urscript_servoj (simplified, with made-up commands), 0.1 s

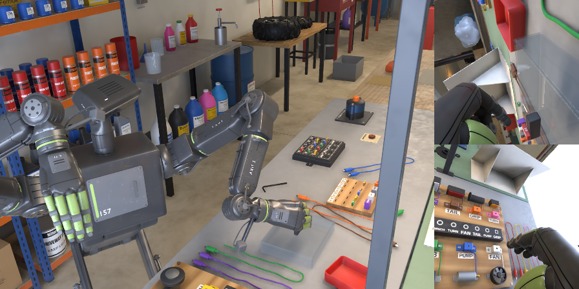R joints 136 38 -84 97 -81 101 -120, 421 -143 1184, 0 0 -100, 100 0 0, 96, tips 15 -12 123, 21 106 124, 4 106 125, -13 107 122, -28 104 102. L joints -41 143 25 120 68 -103 71, 391 435 942, -44 77 -46, -87 -50 -1, 15, tips 15 -26 125, 15 -68 125, 6 -44 74, -10 -40 66, -21 -39 59. Torso joints 289. Base. Camera 1198 -203 1676, -81 39 -44, 46 89 -5
right: servoj([2.3746, 0.6573, -1.4678, 1.6849, -1.4216, 1.7547, -2.0933])
right: rq_move(0)
right: set_thumb([0.015, -0.012, 0.123])
right: set_index([0.021, 0.106, 0.124])
right: set_middle([0.004, 0.106, 0.125])
right: set_ring([-0.013, 0.107, 0.122])
right: set_little([-0.028, 0.104, 0.102])
left: servoj([-0.7194, 2.4908, 0.4338, 2.0922, 1.1843, -1.7970, 1.2460])
left: rq_move(214)
left: set_thumb([0.015, -0.026, 0.125])
left: set_index([0.015, -0.068, 0.125])
left: set_middle([0.006, -0.044, 0.074])
left: set_ring([-0.010, -0.040, 0.066])
left: set_little([-0.021, -0.039, 0.059])
set_torso([0.289])
set_base([0.000, 0.000, 0.0000])

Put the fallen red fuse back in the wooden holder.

left: servoj([-0.7345, 2.4887, 0.4262, 2.1123, 1.1567, -1.7833, 1.2628])
left: rq_move(215)
left: set_ring([-0.010, -0.041, 0.065])
left: set_little([-0.021, -0.039, 0.058])
set_base([0.000, 0.000, -0.0001])
